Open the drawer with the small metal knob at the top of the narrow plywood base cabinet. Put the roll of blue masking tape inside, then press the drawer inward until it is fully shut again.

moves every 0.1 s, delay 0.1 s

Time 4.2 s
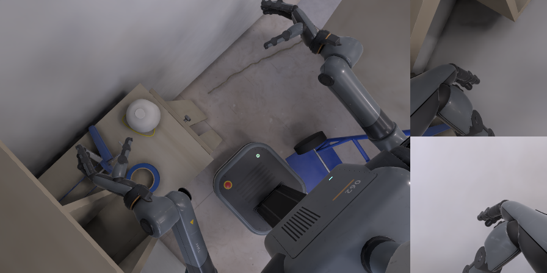C587 R540700339403524495498510599096t517487622i529606624m506607625r482607621e639705245 L434683253481533592598501520096t517513622i529394624m506393625r482393621e508704142

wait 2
Rr501490501
Rr504458495
Rr505436468
Rr504447448
Rr501474453
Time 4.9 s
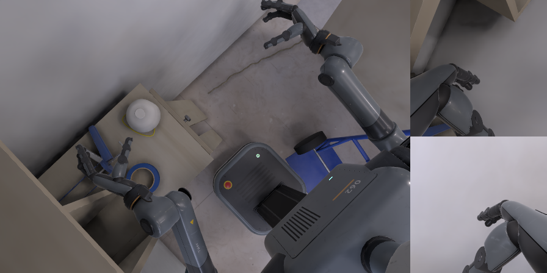C587 R540700339403524495498510599096t517487622i529606624m506607625r486566616e639705245 L434683253481533592598501520096t517513622i529394624m506393625r482393621e508704142

Rr500496474
Rr500500492
Rr500500497
R500502500 L500502500
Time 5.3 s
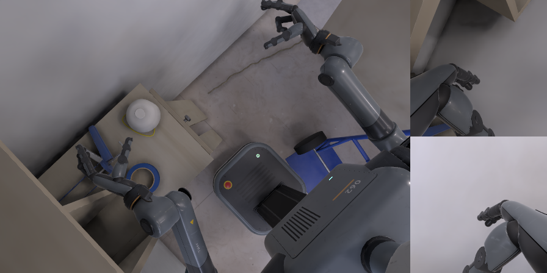C587 R540700339403524495498510599096t517487622i529606624m506607625r487540568e639705245 L435683253481533592598501520096t517513622i529394624m506393625r482393621e508704142

R500508500e500508500 L500508500e500508500
R500515500e500517500 L500515500e499517500
R500522500e500521500 L500522500e500521500
R500526500e501521499 L500526500e504522500
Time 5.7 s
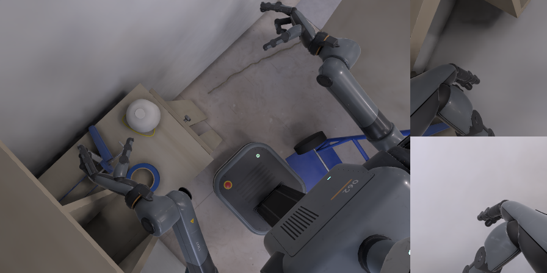C587 R540704339403524495498510599096t517487622i529606624m506607625r487540567e639708245 L435687253481533592598501520096t517513622i529394624m506393625r482393621e508708142

R500525500e500521499 L500525500e504522500
R500521500e500521500 L500521500e501521500
R500519500e500520500 L500519500e499520500
R500520500e500520500 L500520500e499520500
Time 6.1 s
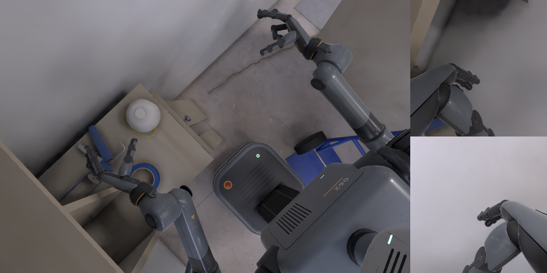C587 R540715339403524495498510599096t517487622i529606624m506607625r487540567e639717245 L435697253481533592598501520096t517513622i529394624m506393625r482393621e509717143

R500520500e500520500 L500520500e499520500
R500520500e500520500 L500520500e499520500
R500519500e500520500 L500519500e499520500
R500516500e500521501 L500515500e497520500
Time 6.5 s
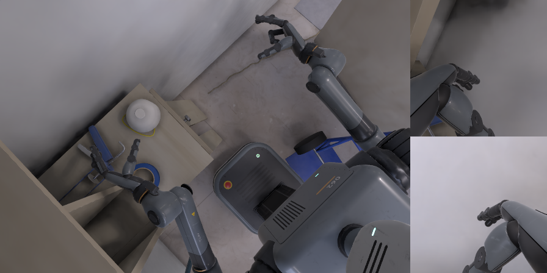C587 R540724339403524495498510599096t517487622i529606624m506607625r487540567e639726245 L434706253481533592598501520096t517513622i529394624m506393625r482393621e509726143

R500508500e500516501 L500509500e496514500
R500502500e500506500
hold
hold
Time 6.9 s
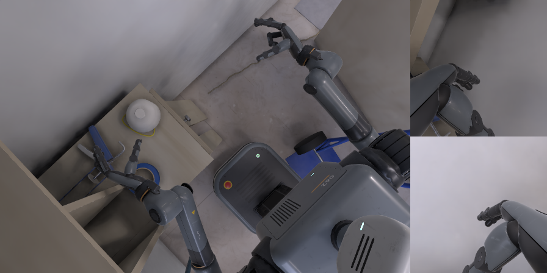C587 R540728339403524495498510599096t517487622i529606624m506607625r487540567e639733245 L434711254481533592598501520096t517513622i529394624m506393625r482393621e508732143

hold
L500500500
R497505498500498499500t500505502i499495501m500495500 L500498500500500499500
R490513493501495497500t500511502i499489501m500489500 L501495501501500498500
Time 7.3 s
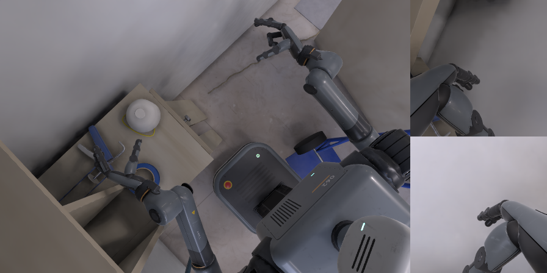C587 R539728339403524495497510599096t517487622i529606624m506607625r487540567e639732245 L434711253481533592598501520096t517513622i529394624m506393625r482393621e508732143

R482521489501492495500t500511502i499489501m500488500 L502492503501501497500
R475529486502489493500t500510500i499488500m500488500 L501490503501501496500
R471534483502487492500t500510500i499488500m500488500 L501487504501501496500
R470535482502487491500t500510500i499489500m500488500 L502485505501501495500
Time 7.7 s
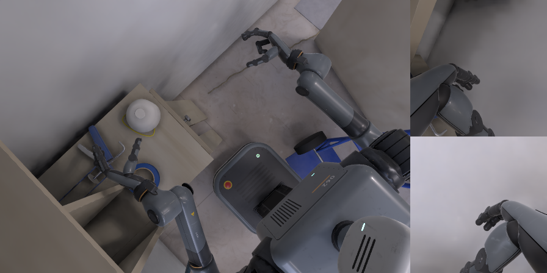C587 R531739333407532482484508598076t517500624i528591625m506593625r487540567e640732250 L435707255483532593598496519096t517513622i529394624m506393625r482393621e505732144

R470535481502486491500t500512500i499489500m500488500 L503483505502501494500
R470536481502486491500t500511500i500495500m500495500 L503481505502501493500
R470536482502487491500i500495500m500495500 L503481505502501493500e483497510
R470535481502487491500t500502500m500497500 L503482505502501494500e483497510
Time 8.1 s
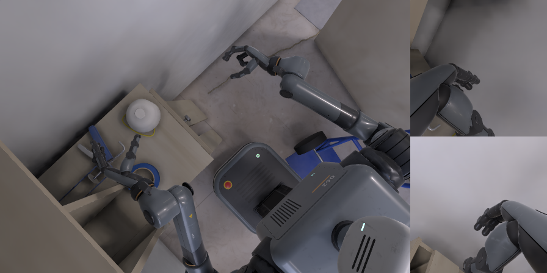C587 R518755324418545465465509593051t517513624i527580625m506581625r487540567e638732261 L437699257488531594598486517096t517513622i529394623m506393625r482393621e499731147

R469535481502486491500t500498500i500499500m500499500 L502483505502501494500e485498511
R469535481502486492500t500509499i500495499m500495499r500500498 L502484504502501494500
R470535481502487492500t500501500i500499500m500499500r500500499 L502485504501501495500
R470536481502487491500t500508499i500496499m500495499 L502486504501501496500
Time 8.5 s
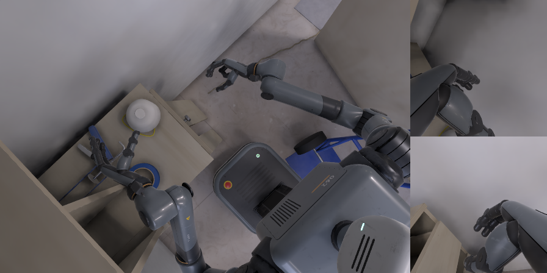C587 R505771315433556451448512584043t517517624i526576624m506577624r487540566e629733273 L438691259492529595596477515096t517513622i529394623m506393625r482393621e493730152

R471535479502487492500t500497500i500502500m500501500r500500501 L502488503501500496500
R474534478502489493500t500498500 L502490503501500496500
R480532478502492494500 L502491503501501497500
R486527479502494496500 L501491502501501497500
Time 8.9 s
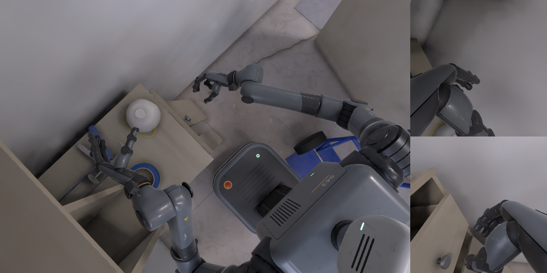C587 R493787305450564442435516574044t517517623i526577624m506577624r487540567e616733281 L439686261494528596595471514096t517513622i529394623m506393625r482393621e488729157

R491521482501496498500 L501493501501501497500
R495515486 L501494501501500498500
R499509491500500499500 L501496501
R500504496
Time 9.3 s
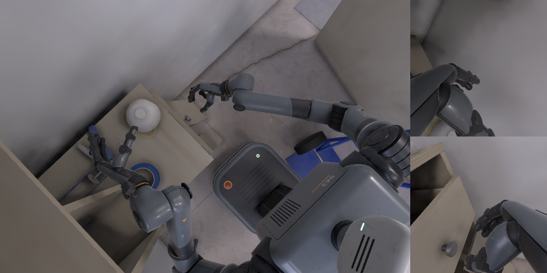C587 R490796298455566440432517571045t517516624i526577624m506577624r487540567e610735279 L439683261496527596593467513096t517513622i529394623m506393625r482393621e486729160

hold
R500500500
hold
R497504495
R492510487
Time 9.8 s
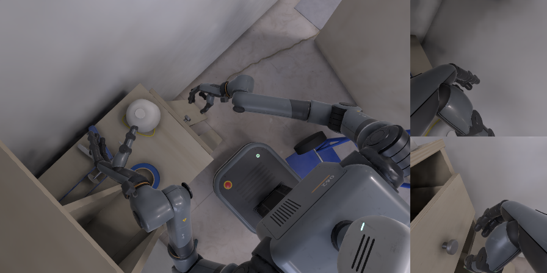C587 R490796298455566440432518571045t517516624i526577624m506577624r487540567e609735278 L439683261496527596593467513096t517513622i529394623m506393625r482393621e486729161

R487513481
R485512479
R485508482t500505500i500496500m500496500
R488503487
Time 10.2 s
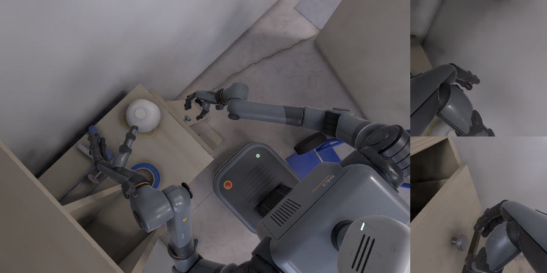C587 R485801290455566440432518571045t517516624i526577624m506577624r487540567e604737274 L439683261496527596593467513096t517513622i529394623m506393625r482393621e486729161

R491500491t500505500i500496500m500496500
R494500493t500504500i500496500m500496500
R496500496t500504500i500496500m500496500
R498500498t500504500i500496500m500496500
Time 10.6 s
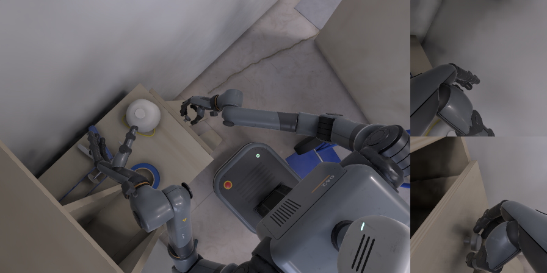C587 R480802286455566440432518571035t517521624i526573624m506573624r487540567e600738270 L439683261496527596593467513096t517513622i529394623m506393625r482393621e486729161

Rt500504500i500496500m500496500
Rt500504500i500496500m500496500
Rt500504500i500496500m500496500
Rt500504500i500496500m500496500
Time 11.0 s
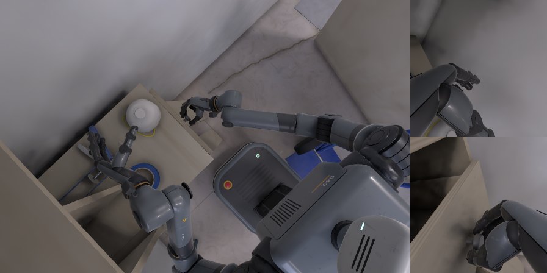C587 R480802285455566440432518571026t517526624i525568624m506568624r487540567e600738270 L439683261496527596593467513096t517513622i529394623m506393625r482393621e486729161

Rt500499500i500496500m500501500
Rt500501499i500501500m500499500
Rt501517495i500494498m500493497r500500499
Rt503531488i499487495m500486494r500500497
Rt503527490i499488496m500488495
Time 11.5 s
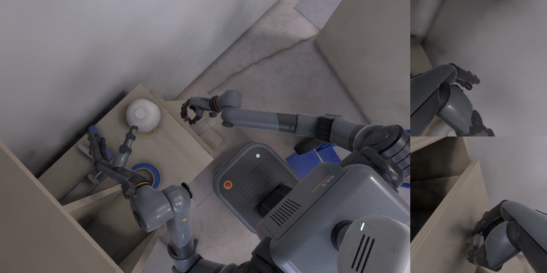C587 R480802285455566440432518571022t517527623i525565624m506566624r487540567e600738270 L439683261496527596593467513096t517513622i529394623m506393625r482393621e486729161

Rt503526491m500488495r500500497
Rt503529489i499487496m500486494r500500497
R503499505t504534485i499484495m500483493r500500497
R507499509t505538482i499483494m500481492r500500497
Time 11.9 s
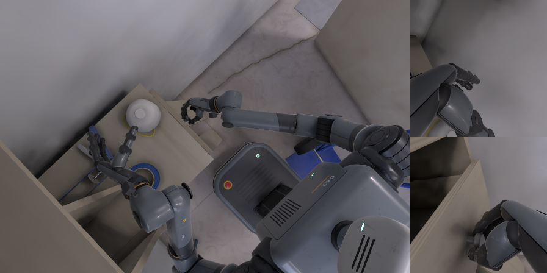C587 R480802285455566440432518571018t517530623i525563624m506565624r487540562e600738270 L439683261496527596593467513096t517513622i529394623m506393625r482393621e486729161

R515499517m500481491r500500497
R525499526t505537482
R533499534r500501497 L502499502
R536499538500500501500
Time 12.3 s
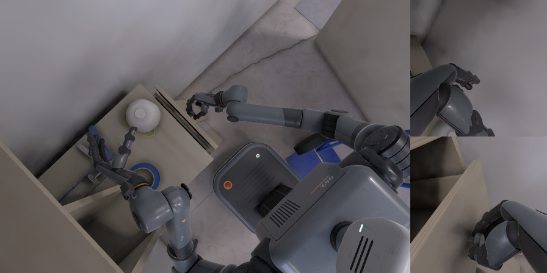C587 R487802291455566440432518571017t517531623i525563624m506565624r487540559e604737273 L439683261496527596593467513096t517513622i529394623m506393625r482393621e486729161

R536499538
R536499538i499483493r500501499
R535499537
R536499537
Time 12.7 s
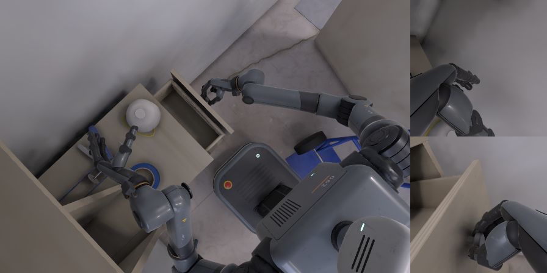C587 R502802306455566440431517571017t517531623i525563624m506565624r487542557e615732284 L439683261496527596593467513096t517513622i529394623m506393625r482393621e486729161

R536499538
R537499538
R534499536
R530499531
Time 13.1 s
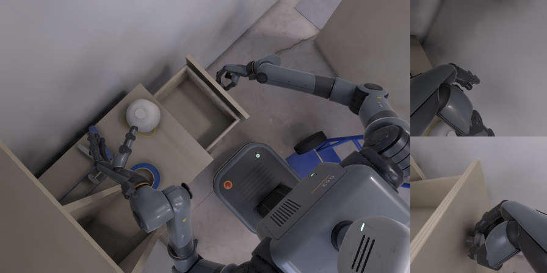C587 R517802321455566440431517571017t517531623i525563624m506565624r487542557e623726291 L439683261496527596593467513096t517513622i529394623m506393625r482393621e486729161

R524499526
R519499521
R512499514
R506499508
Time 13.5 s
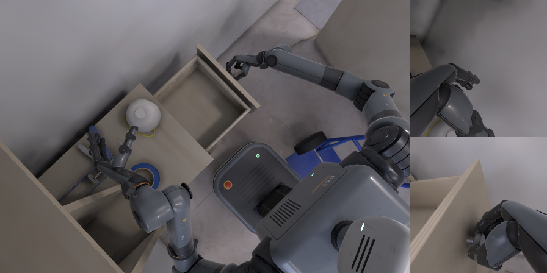C587 R526802329455566440431517571016t518531623i525562623m506565623r487542557e626723293 L439683261496527596593467513096t517513622i529394623m506393625r482393621e486729161

hold
hold
Rt502529488i499488496m500486494r500501500
R502499504t501510497i500496499m500495498r500501500
Rt500499500i500501500m500501500r500499500
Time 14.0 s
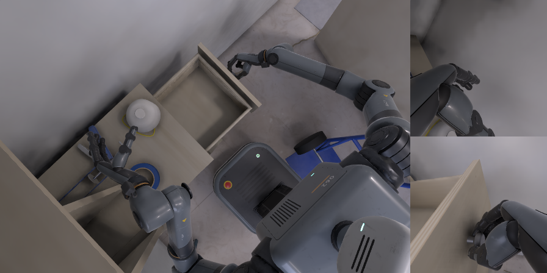C587 R527802330454566440432517571017t518531623i525562623m506565623r486543557e626723293 L439683261496527596593467513096t517513622i529394623m506393625r482393621e486729161

Rt500499500i500501500m500501500r500499500
Rt500499500i500502500m500502500
Rt500499500i500502500m500502500
R501499501t499495499i501506500m500506500r500500502
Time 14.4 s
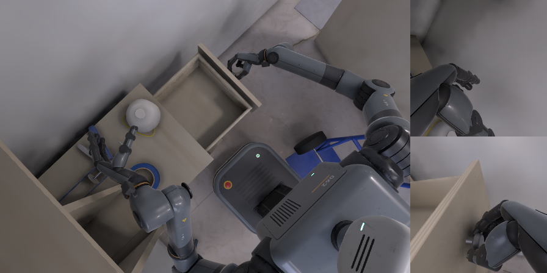C587 R527802331455566440432517571023t518527624i525565624m506567624r487542557e626723293 L439683261496527596593467513096t517513622i529394623m506393625r482393621e486729161

R501498501t499490499i501512500m500509500r500499505
R505490506501499499500t499490500i501513501m500506501r500500506
R509480511501498500500t499495501i501507501r500499506
R510466508502495501500i500500501r500499505
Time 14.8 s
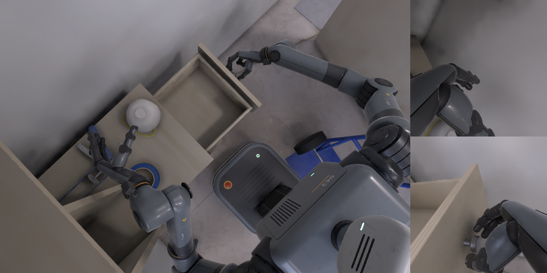C587 R529799333455567440431517570042t517518623i526577624m506575624r487541562e627722294 L439683261496527596593467513096t517513622i529394623m506393625r482393621e486729161

R508455501503491501500i500497500r500499504
R505449494504488500500t500501500e521475512
R502449487504487500500e519474512
R496451481504486501500e513478510 L500500500
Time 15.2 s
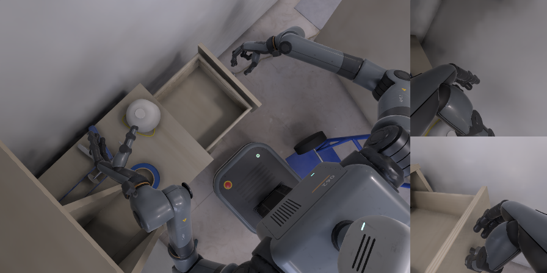C587 R532779333463570438422513561041t517518624i526575625m506575625r487540566e636714298 L439683261496527596593467513096t517513622i529394623m506393625r482393621e486729161

R490454476504484502500
R484460470505484502500
R479466465505484501500
R474473462505485501500
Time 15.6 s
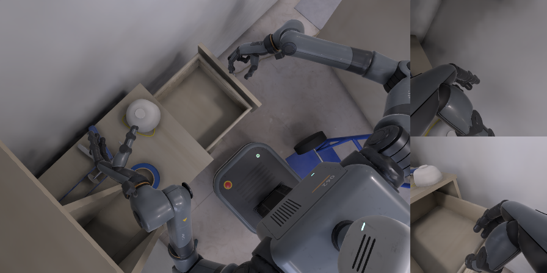C587 R527761321476574437410507542040t517518624i526575625m506575625r487540566e640706302 L439683261496527596593467513096t517513622i529394623m506393625r482393621e486729161

R471478460505486501500
R470481459504486501500
R469483459504486501500
R469485458504486501500
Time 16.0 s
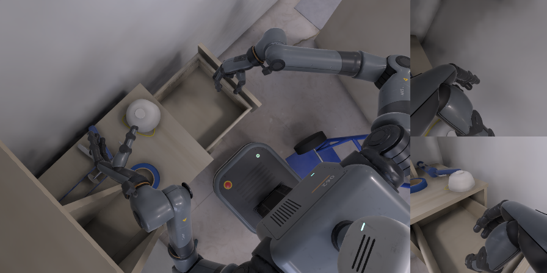C587 R515751303489578439402504522040t517518624i526575625m506575625r487540566e633706306 L439683261496527596593467513096t517513622i529394623m506393625r482393621e486729161

R469485457505487501500
R469485458505487502500
R470485459504487502500
R469485458504487501500
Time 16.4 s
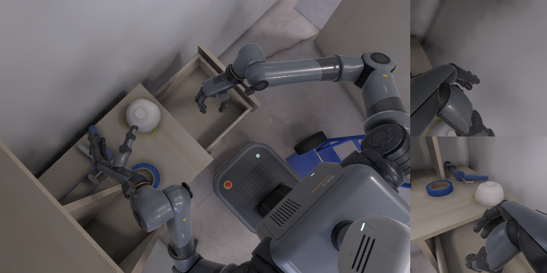C587 R502745285500583444400501501040t517518624i526575625m506575625r487540566e618709310 L439683261496527596593467513096t517513622i529394623m506393625r482393621e486729161

R468486458504488501500
R468489458504489501500
R467492458504490501500
R466495459503491501500
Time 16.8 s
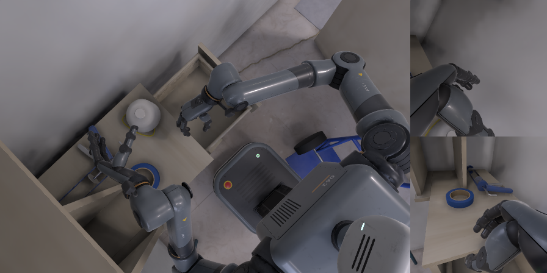C587 R488740267509586450401501483040t517518624i526575625m506575625r487540566e598711310 L439683261496527596593467513096t517513622i529394623m506393625r482393621e486729161

R465498460503492501500
R465502461502494501500
R464505461501496501500
R465508463501497501500
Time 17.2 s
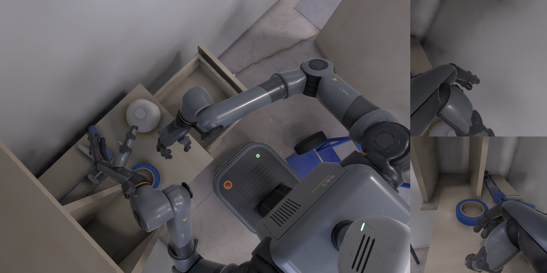C587 R473740249515588454404501472040t517518624i526575625m506575625r487540566e577711305 L439683261496527596593467513096t517513622i529394623m506393625r482393621e486729161

R466510465
R470511471501500501500
R475511477
R481508483
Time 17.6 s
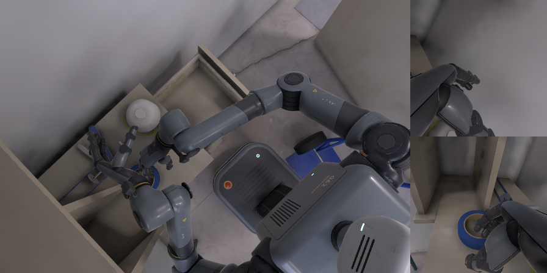C587 R459744235516589456405501469040t517518624i526575625m506575625r487540566e560709295 L439683261496527596593467513096t517513622i529394623m506393625r482393621e486729161

R487506489
R493503495
hold
hold
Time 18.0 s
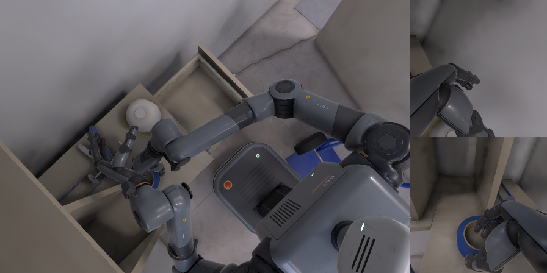C587 R454746230515589456405501469040t517518624i526575625m506575625r487540566e555708289 L439683261496527596593467513096t517513622i529394623m506393625r482393621e486729161

hold
R503507500499500501500
R504514500t500503500i500497500m500497500
R504515501t500505500i500495500m500495500
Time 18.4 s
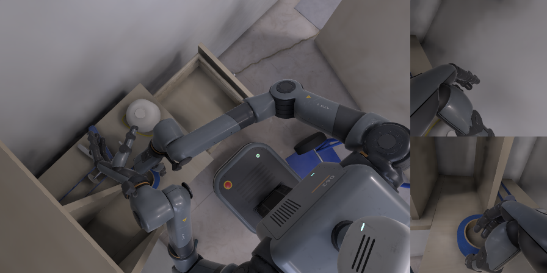C587 R454749230514588455405500469040t517518624i526575625m506575625r487540566e555709289 L439683261496527596593467513096t517513622i529394623m506393625r482393621e486729161

R503512501499501500500t500505500m500495500
R501509500t500505500i500495500m500495500
R500507500t500505500i500495500m500495500
R500504500t500505500i500495500m500495500
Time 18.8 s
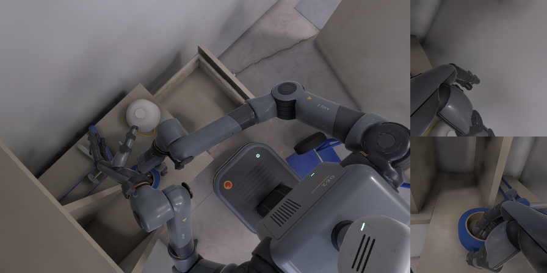C587 R455753231514588455405499470029t517524624i526569625m506569625r487540566e557712288 L439683261496527596593467513096t517513622i529394623m506393625r482393621e486729161

R500502500t500505500i500495500m500495500
Rt500505500i500495500m500495500
Rt500505500i499495500m500495500
Rt500505500i499494500m500495500
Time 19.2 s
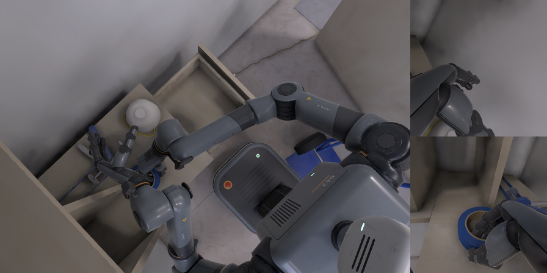C587 R455754231514588455405499470017t517529624i525563625m506562625r487540566e557712288 L439683261496527596593467513096t517513622i529394623m506393625r482393621e486729161

Rt500503500i499494500m500494500
Rt501506498i500497499m500497499
Rt502517494i500494497m500494496r500500498
Rt503526490i499490495m500490494r500500497
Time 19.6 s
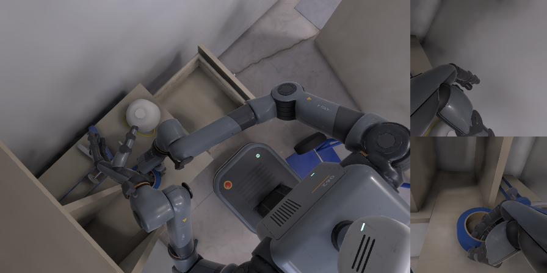C587 R455754230514588455405499470013t517530624i525560625m506559625r487540566e557712288 L439683261496527596593467513096t517513622i529394623m506393625r482393621e486729161

Rt503526490i499488495m500489494
R500497500t503525490m500488494r500500497
R501487501r500500497
R503476503500499500500e499491511
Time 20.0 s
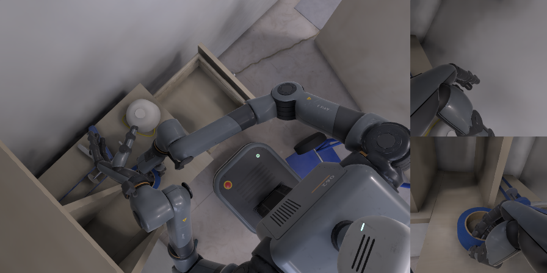C587 R455753231514588454405500470011t517533623i525560624m506560624r487540563e557712288 L439683261496527596593467513096t517513622i529394623m506393625r482393621e486729161

R512470511500497500500t503524491i499487496m500487494r500500497
R521470521500494500500
R530482530500492500500
R535494535500491500500i499487495r500501498
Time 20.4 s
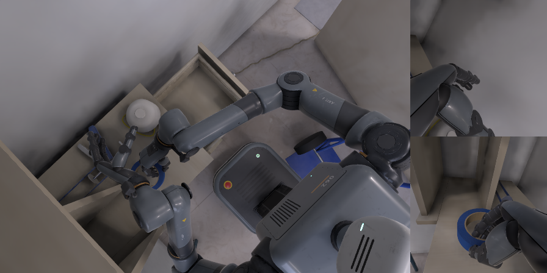C587 R462741237516588456407499464011t517533623i525561625m506560625r487540560e560709295 L439683261496527596593467513096t517513622i529394623m506393625r482393621e486729161

R537501536500491500500
R538502537500490500500
R538503537500490499500r500501498
R537503537500491499500
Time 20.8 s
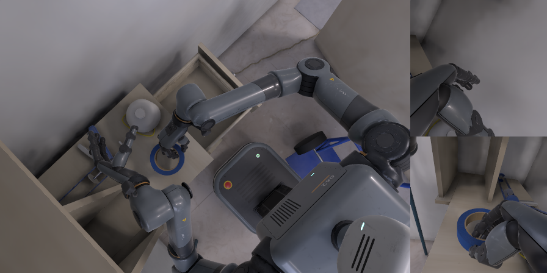C587 R478742253522588459412499452011t517533623i525560625m506560625r487541558e573709305 L439683261496527596593467513096t517513622i529394623m506393625r482393621e486729161

R537502536500491500500
R537502536500490500500
R537505537500490499500
R535510537500491499500
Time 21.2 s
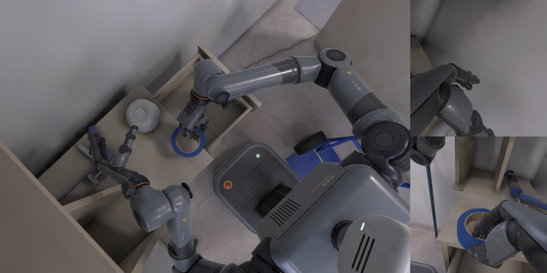C587 R494743269527589462419499441011t517533623i525560625m506560625r487542556e587708311 L439683261496527596593467513096t517513622i529394623m506393625r482393621e486729161

R529521535500494499500
R522532531500496500500
R512542524500499500500
R503548517500502499500
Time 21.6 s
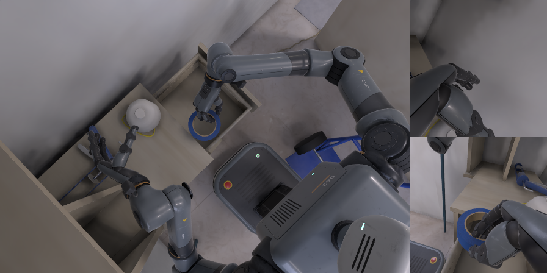C587 R506754284530589465424500435011t517533623i525560625m506560625r487542556e596708313 L439683261496527596593467513096t517513622i529394623m506393625r482393621e486729161

R497550511500504500500e493511491
R494551508500504500500e490512489
R490550504500505500500e485513487
R487550498500505500500
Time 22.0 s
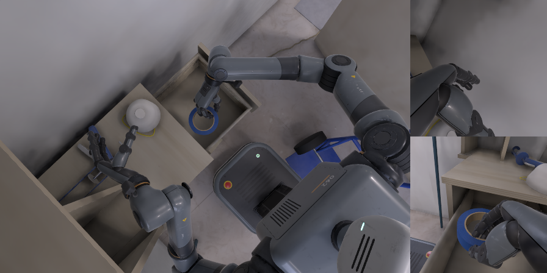C587 R504776288529588462421500439011t517533623i525560625m506560625r487542556e593713309 L439683261496527596593467513096t517513622i529394623m506393625r482393621e486729161

R484547492501505501500
R481545488501505501500
R481540487501504501500
R483535487501503501500
